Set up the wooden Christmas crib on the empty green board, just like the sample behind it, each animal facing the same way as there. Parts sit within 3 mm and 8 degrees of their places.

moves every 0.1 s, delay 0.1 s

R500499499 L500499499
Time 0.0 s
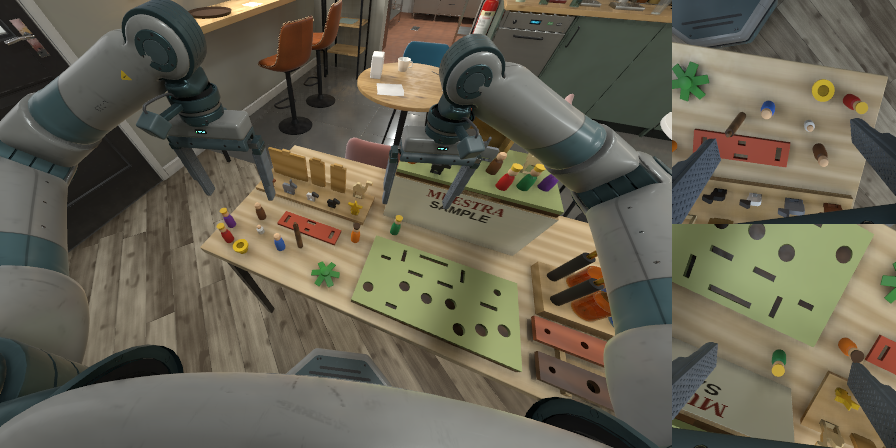C553 R546600338500600500401500511128e619568315 L447591337500600500401500511128e372559323

R500496499 L500496499
R500489499e500491500 L500489499e501492501
R501481499e500483500 L501481499e501483501
R501476499e500478500 L501476498e501477501
R501479498e500480499 L501479498e501480500
R500486499 L500486498
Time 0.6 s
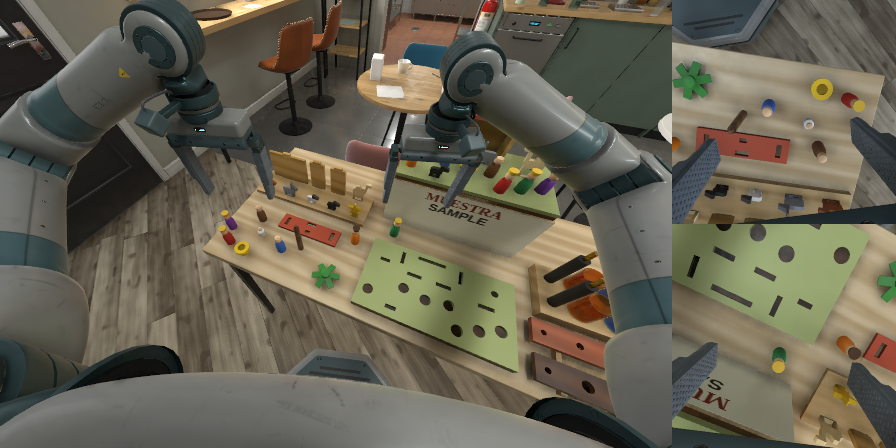C553 R546599338500600500401500511128e619566315 L447590336500600500401500511128e372558323

hold
R500498499 L500498499
hold
hold
hold
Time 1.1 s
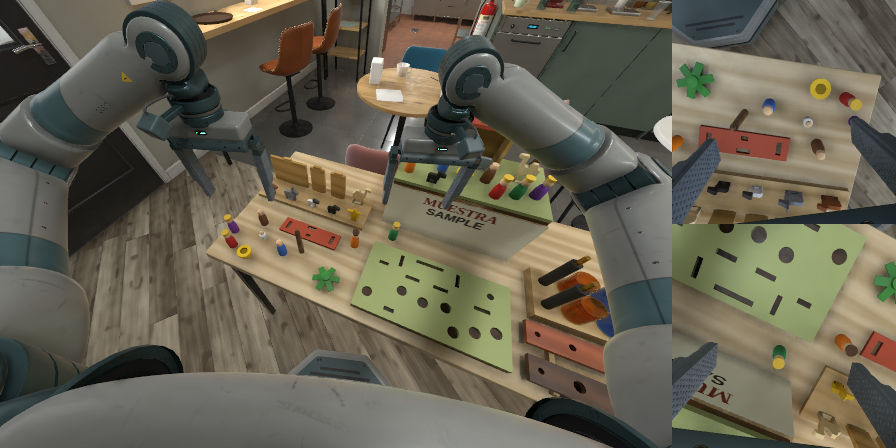C553 R546600338500600500401500511128e619568315 L447591336500600500401500511128e372560322

R512498496e514492492
R525497494e529483482
R542495490e545470469
R553494487e553460458
R560493485e558456449
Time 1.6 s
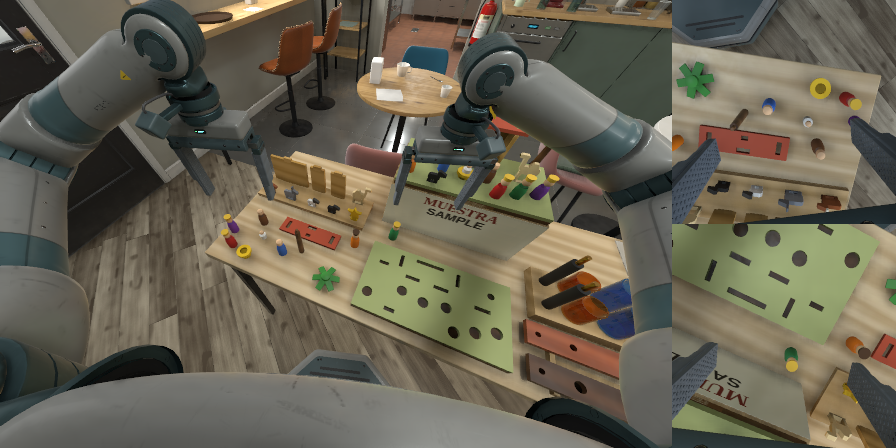C553 R557599335500600500401500511128e631559307 L447591336500600500401500511128e372559322

R563493484e555458442
R563493484e548469442
R563493484
R563493485
R562493485
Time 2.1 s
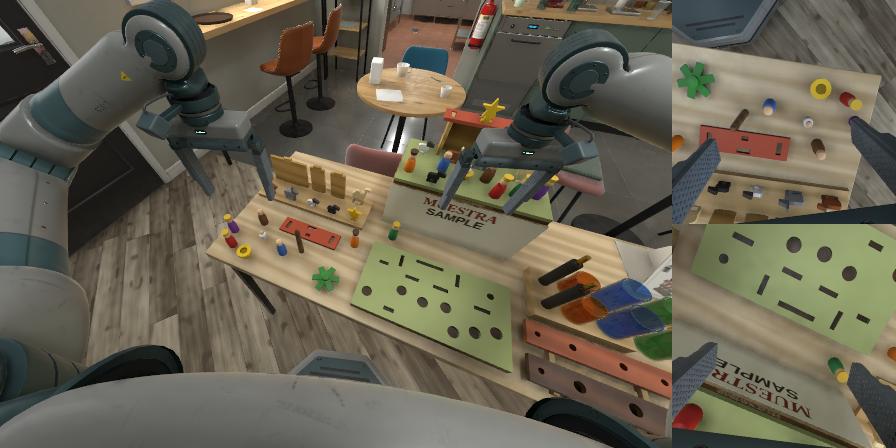C553 R582596330500600500401500511128e651548284 L447591337500600500401500511128e372560323

R555494487
R544495489 L500499499
R528496492
hold
hold
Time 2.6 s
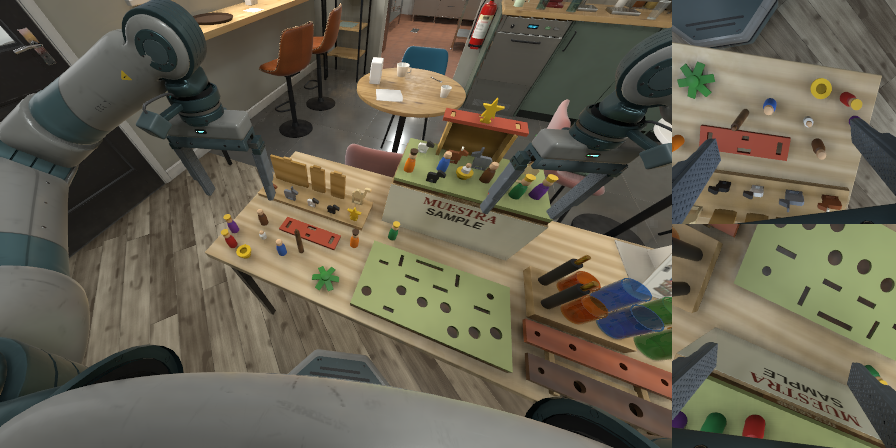C553 R598595326499600500401499511128e658549270 L447591337500600500401500511128e372560323

hold
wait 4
R499498499
hold
hold
hold
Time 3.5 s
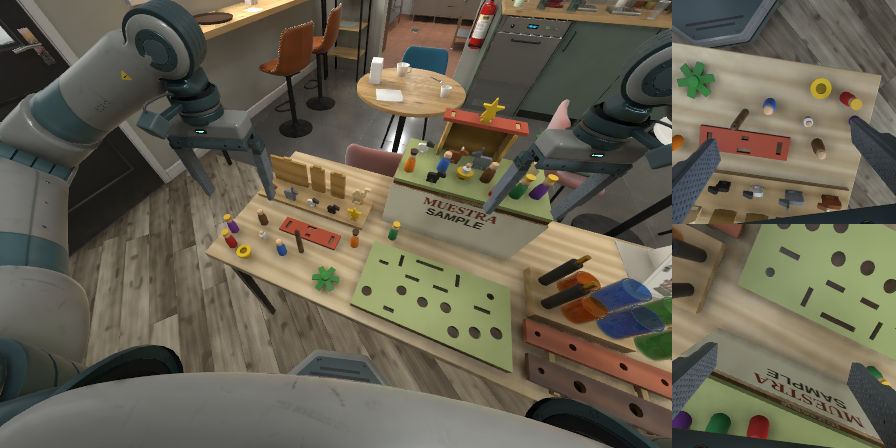C553 R599594326500600500401500511128e658549269 L447591337500600500401500511128e372560323

hold
B498500493
B494501482
B489501469
B485502458
B482502447
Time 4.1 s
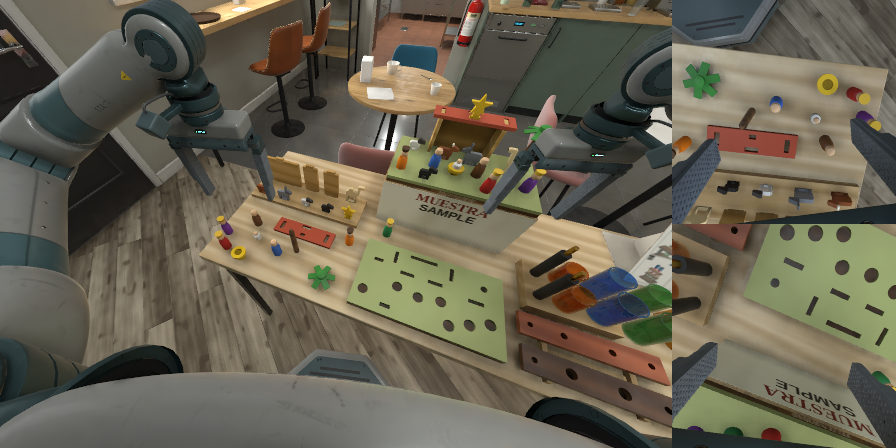C553 R599594326500600500401500511128e659548265 L447591336500600500401500511128e374559323

B479503437
B477504430
B475504425
B474504423
B474504422
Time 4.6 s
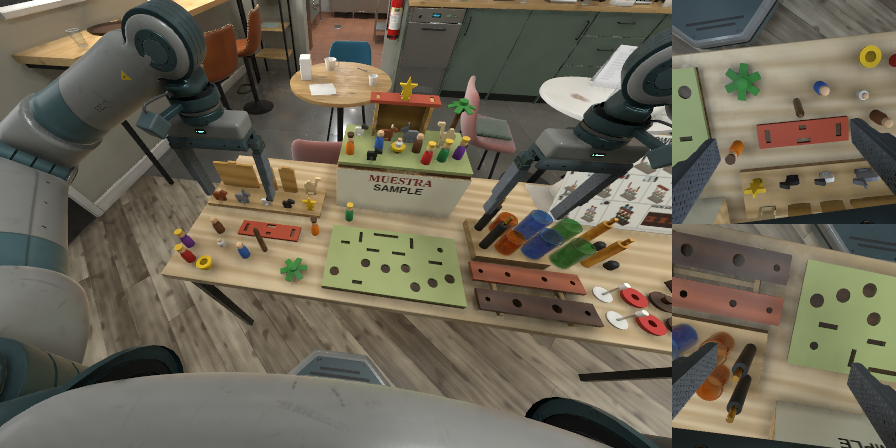C553 R599594326500600500401500511128e659549263 L447591336500600500401500511128e375560325

B475505424
B476504428
B478503435
B481503443
B485502454
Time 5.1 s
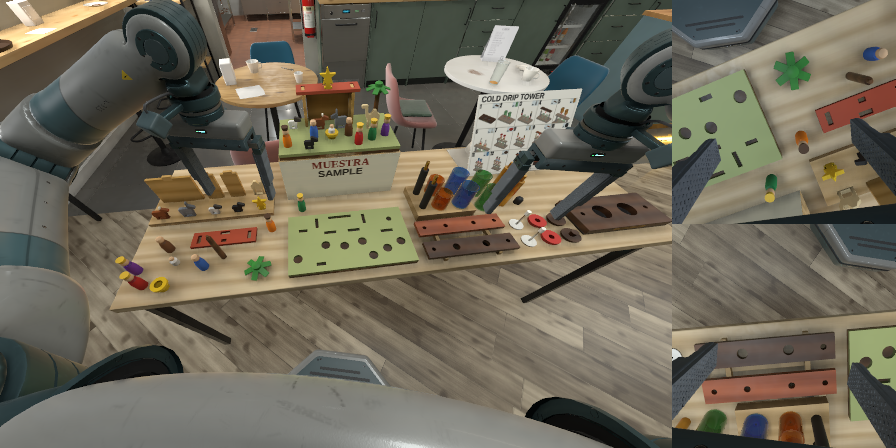C553 R599594326500600500401500511128e659549266 L447591337500600500401500511128e374560325

B489501465
B493501478
B497501490
hold
hold
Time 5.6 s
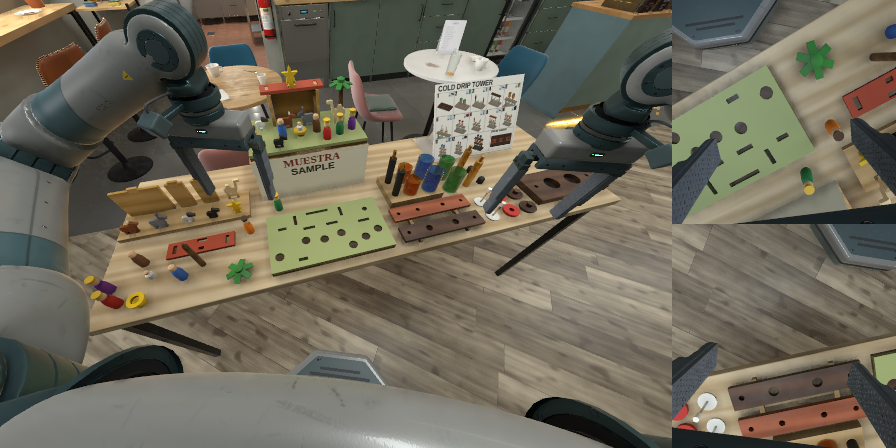C553 R599594326500600500401500511128e658549270 L447591337500600500401500511128e372560323

hold
hold
L490500494500498500500e487495490
L478503489500496500500e475487478
L463512483500493500500e456482459
